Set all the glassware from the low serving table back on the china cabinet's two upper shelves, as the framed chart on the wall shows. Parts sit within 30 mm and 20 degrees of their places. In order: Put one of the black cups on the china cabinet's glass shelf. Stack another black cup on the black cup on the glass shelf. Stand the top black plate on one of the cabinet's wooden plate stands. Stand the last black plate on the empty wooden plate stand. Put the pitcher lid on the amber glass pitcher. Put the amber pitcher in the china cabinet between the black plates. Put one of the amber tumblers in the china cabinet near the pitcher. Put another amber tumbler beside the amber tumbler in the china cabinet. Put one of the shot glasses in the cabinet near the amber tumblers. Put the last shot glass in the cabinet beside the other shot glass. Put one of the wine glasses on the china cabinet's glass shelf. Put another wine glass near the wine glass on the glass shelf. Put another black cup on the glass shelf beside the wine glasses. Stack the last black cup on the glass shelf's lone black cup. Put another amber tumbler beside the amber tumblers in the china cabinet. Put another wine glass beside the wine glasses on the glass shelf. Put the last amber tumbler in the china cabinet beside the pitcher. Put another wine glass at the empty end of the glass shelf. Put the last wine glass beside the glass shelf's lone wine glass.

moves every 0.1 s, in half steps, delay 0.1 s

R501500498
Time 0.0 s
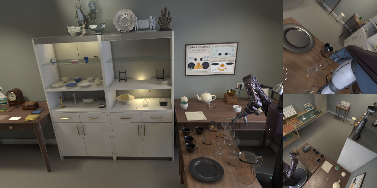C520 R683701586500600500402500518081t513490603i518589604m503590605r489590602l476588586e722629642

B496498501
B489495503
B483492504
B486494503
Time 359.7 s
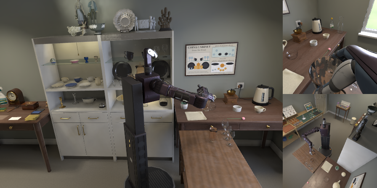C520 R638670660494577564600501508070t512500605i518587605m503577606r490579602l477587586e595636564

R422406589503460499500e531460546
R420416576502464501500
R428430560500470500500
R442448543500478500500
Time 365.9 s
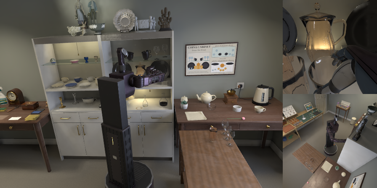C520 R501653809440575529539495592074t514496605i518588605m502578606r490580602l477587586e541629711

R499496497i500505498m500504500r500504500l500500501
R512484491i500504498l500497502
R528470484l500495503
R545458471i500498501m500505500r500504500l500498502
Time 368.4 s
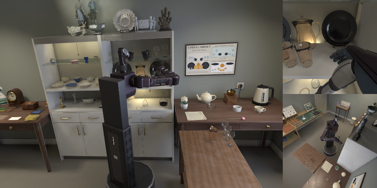C520 R529641761442575532543495590081t513490603i518588604m504589605r490589603l477587586e570625664

B523465436
B526460429
B527458425
B527456424
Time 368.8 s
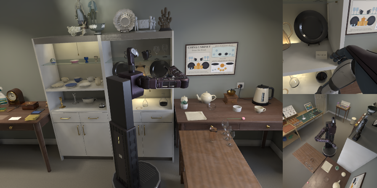C520 R564641743449575542559495581081t513490603i518588604m504589605r490589603l477587586e585625640

B527457424
B526458427
B524462432
B522466439
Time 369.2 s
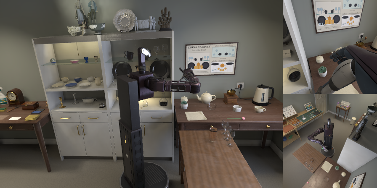C520 R601641712459574553575495566081t513490603i518588604m504589605r490589603l477587586e598625607

B519472448
B514478461
B510485474
B505493487
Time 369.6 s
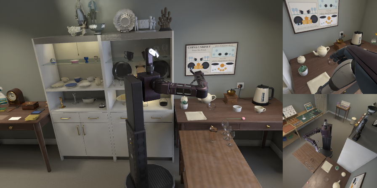C520 R622641686468574559585495553081t513490603i518588604m504589605r490589603l477587586e603625583

hold
hold
hold
hold
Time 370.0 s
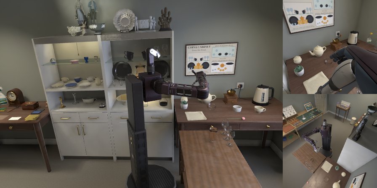C520 R623641682469575559586495551081t513490603i518588604m504589605r490589603l477587586e603625580

R499500497
R497502501
R495510504e500512500
R495522504e500524500
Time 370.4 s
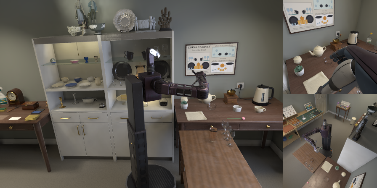C520 R624641682469575559586495551081t513490603i518588604m504589605r490589603l477587586e603625580

R498534503e500536500
R500544500e499544497
R499554502e499552497
R497558501e499554497
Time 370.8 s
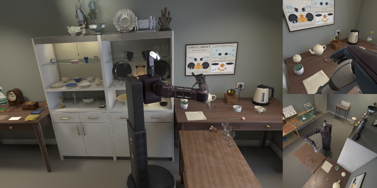C520 R624648682469575559586495551081t513490603i518588604m504589605r490589603l477587586e603632580

R496554502e499552497
R496550502e499550497
R496548502e500550500
R497546501e500550500
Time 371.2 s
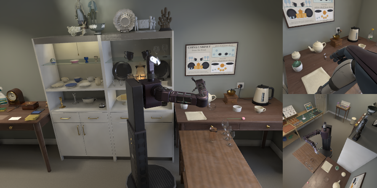C520 R624659682469575559586495551081t513490603i518588604m504589605r490589603l477587586e603642580

R497548501e499550497
R499550502e499548497
R499548502e500550500
R499548502e500550500
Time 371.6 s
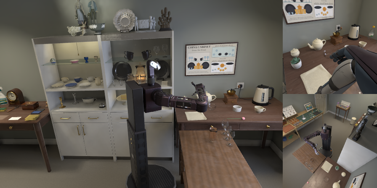C520 R624669682469575559586495551081t513490603i518588604m504589605r490589603l477587586e603652579

R496548502e500550500
R496548502e500550500
R497548501e499548497
R497550501e499550497
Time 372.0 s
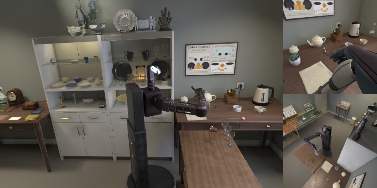C520 R624679682469575559586495551081t513490603i518588604m504589605r490589603l477587586e603662580

R497548501e499550497
R496544502e500548500
R498536503e502542501
R499526502e500532500
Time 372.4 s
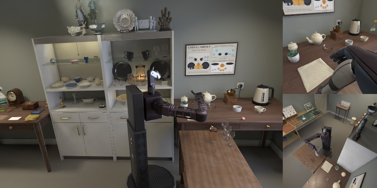C520 R624689682469575559586495551081t513490603i518588604m504589605r490589603l477587586e603672579

R497514501e500518500
hold
hold
R499500502
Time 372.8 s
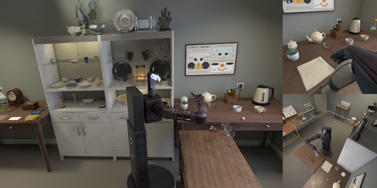C520 R624692682469575559586495551081t513490603i518588604m504589605r490589603l477587586e603676580

hold
hold
R512508484503506499500
R528516461506514501500t500499500i500501500m500501500r500501500
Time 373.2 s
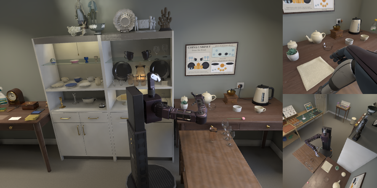C520 R624692682470575559586495551081t513490603i518588604m504589605r490589603l477587586e603676580

R547524435511522502500
R560532417512528503500l500501500
R569538403515534502500
R572542394517538503500t500499500i500501500m500501500r500501499
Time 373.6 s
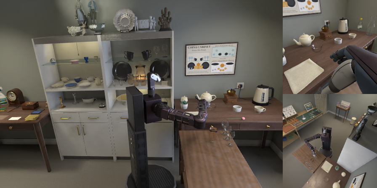C520 R634697669479570569593493536081t513490603i518589604m504589605r490590602l477588586e598680570

R568544389517538503500l500501499e445514435
R566544388517538503500e447508443
R564544387518540501500e451510453
R563546386518540501500e454512459
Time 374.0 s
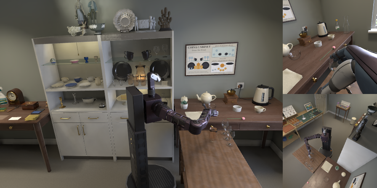C520 R649706647497560580599492510081t513489603i518589604m504590605r489591602l477586587e587683557

R561546385517540503500l499503498
R563544386519540504500
R565542390519542504500
R566546392517540503500
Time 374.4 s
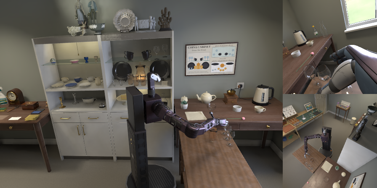C520 R663714624519550585598495482081t513489603i518589604m504590605r489591602l477586587e579686551

R565556406515538502500
R561570424513532501500
R545586464509522501500
R529592498504512500500
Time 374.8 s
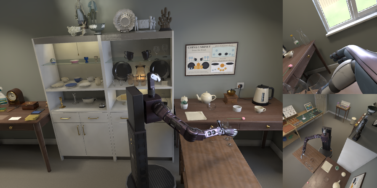C520 R676726606538542583591499459081t513489603i518589604m504590605r489591602l477586587e578694552

R515580518
R509558519
R505530512
hold
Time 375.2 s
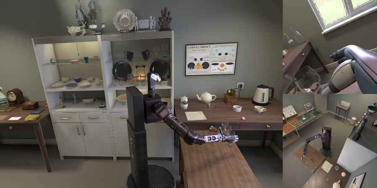C520 R679741608540541582590500456081t513489603i518589604m504590605r489591602l477586587e580705559

hold
hold
hold
R509510524506500497500
R519522546515500495500
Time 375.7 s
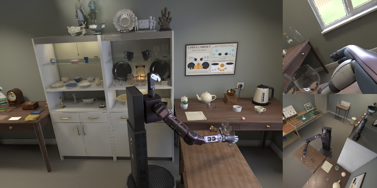C520 R679741608540540582590500456081t513489603i518589604m504590605r489591602l477586587e580707560

R529532566518500492500
R532532568517500491500t500505501i500495501m500495500r500496501l500495503
R528532563513500494500i500495501
R524526554508500495500i500495501r500494500l500495503
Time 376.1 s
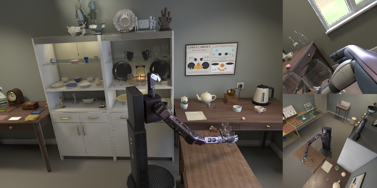C520 R685747621542528586590500457081t513491604i518585606m504588605r490589602l477583588e585714572

R520522544t500507501i500500499m500495500r500495500l500495502
R515516537i500502499m500495500r500495500
R508508521t500506500i500503498m500495500r500495500
R501502510t500504500i500508498m500495500r500495500l500492501
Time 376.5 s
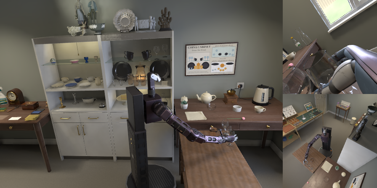C520 R689752629542526587590500457070t513498605i518580607m504582605r490583602l477577591e590716584

Rt499504500m500495500r500495500
Rt499499500m500495500r500495500
Rm500495500r500495500l499496500
Rt500497500m500495500r500495500l499495500
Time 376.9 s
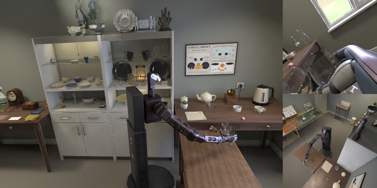C520 R689752630542526587590500457068t512501605i518587605m504576605r490576602l477570592e591717585

Rm500495500r500495500l500495500
Rt501507501i500496501m500499500r500502500l500509499
Rt501522500i500489503m500497500l500512499
Rt502535496i499483503m500493499
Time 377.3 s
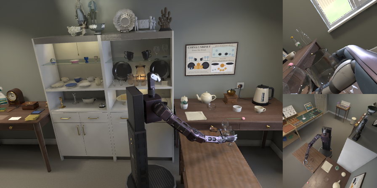C520 R689752630542526587590500456065t513501605i518585606m504573606r490573602l477571592e591717585

Rt501532495i499484502m500489498
Rt501530494i499483501m500485497r500499500l500499500
Rt501530494m501484497r500498500l500498501
Ri500486501
Ri500488501
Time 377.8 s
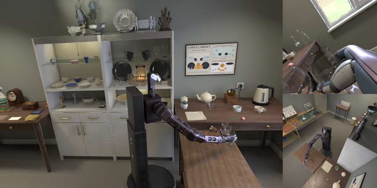C520 R689752630542526587590500456056t513507605i517578607m503574605r490574602l477576591e591717585

R498498499
hold
hold
hold
R498472499
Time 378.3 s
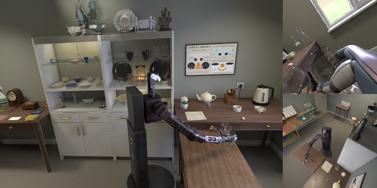C520 R689752629542526587590500456056t513507605i518578607m503574605r490574602l477575592e591716585

R498444499
R497412501
R496392502
R497380501
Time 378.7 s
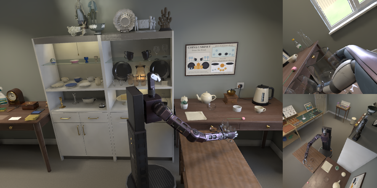C520 R690740629542526587590500456056t512507605i518578607m503574605r490574602l477575592e589715580

R497376501
R496376500e507452465
R495372501500502500500e509446468
R488370497e508444467
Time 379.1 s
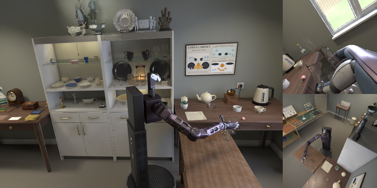C520 R689716629542526587590500456056t512507605i518578607m503574605r490574602l477575592e590708572

R480368495501504498500e503448467
R471364490501504498500
R466360487500506500500
R464358486500506500500
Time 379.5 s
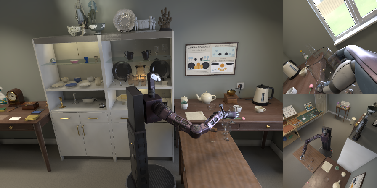C520 R686690627545526585588500453056t512507605i518578607m503574605r490574602l477575592e591697566

R463360488500506500500
R463358488499506497500e508442491
R463360488499506497500e511438497
R464360486500506500500e511440502
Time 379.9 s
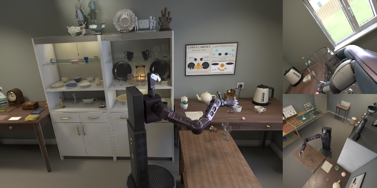C520 R679662624549526583586500449056t512507605i518578607m503574605r490574602l477575592e592686563

R464364486500506500500e516440512
R465370489500504500500e517438515
R468384491500504500500
R474410494500504500500
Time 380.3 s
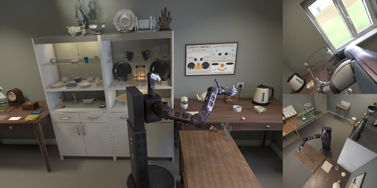C520 R673636621552526581584500446056t512507605i518578607m503574605r490574602l477575592e594674565

R481438496
R489468498
hold
hold
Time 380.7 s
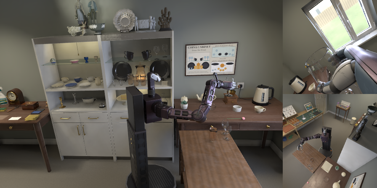C520 R670625620554526580583501444056t512507605i518578607m503574605r490574602l477575592e596667568

R498498503
hold
R496494502
R496488502e498488496
R496476502e498478496
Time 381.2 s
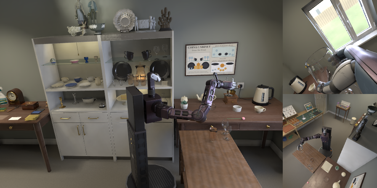C520 R670625620554526580583500444056t512507605i518578607m503574605r490574602l477575592e596667568

R496464502e498466496
R496456502e500460500
R497446501e502452501
R497438501e502444504
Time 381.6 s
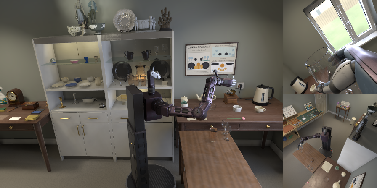C520 R670619620554526580583500444056t512507605i518578607m503574605r490574602l477575592e596661568

R496438502e501444503
R496448502e500452500
R496454502e499456497
R497452501e499454497
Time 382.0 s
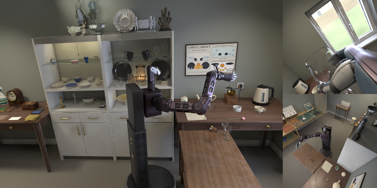C520 R670608620554526580583500444056t512507605i518578607m503574605r490574602l477575592e597650568

R497448501e498450496
R496448502e500450500
R496450502e500454500
R496456502e499458497
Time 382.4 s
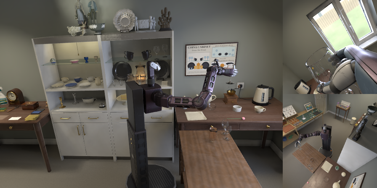C520 R670598620554526580583500444056t512507605i518578607m503574605r490574602l477575592e597640568

R497452501e499454497
R496448502e499452497
R496448502e500452500
R496452502e499454497
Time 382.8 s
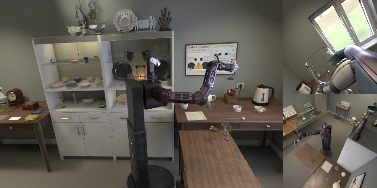C520 R670589620554526580583500444056t512507605i518578607m503574605r490574602l477575592e597631568

R496452502e499454497
R496450502e498452496
R496454502t503530494i498489501e498456496
R496464502e495462492
